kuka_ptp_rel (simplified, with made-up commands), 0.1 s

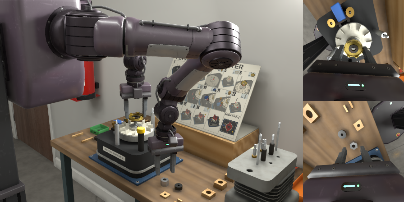R joints 87 46 -126 112 -54 -15 -90, 366 -205 59, 0 0 -100, -88 47 0, 42. L joints 101 10 -112 99 -69 7 58, 419 -4 194, 0 1 -100, 86 -51 0, 57. Torso joints 810. Base. Camera -332 -818 598, 68 66 -30, 70 -72 0

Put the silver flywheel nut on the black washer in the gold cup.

R: PTP_REL {A1 -0.06, A2 -0.31, A3 0.12, A4 -0.10, A5 -0.10, A6 0.03, A7 0.25}
L: PTP_REL {A1 0.02, A2 0.28, A3 -0.06, A4 0.17, A5 0.03, A6 -0.05, A7 -0.13}
L: GRIP(48.2)
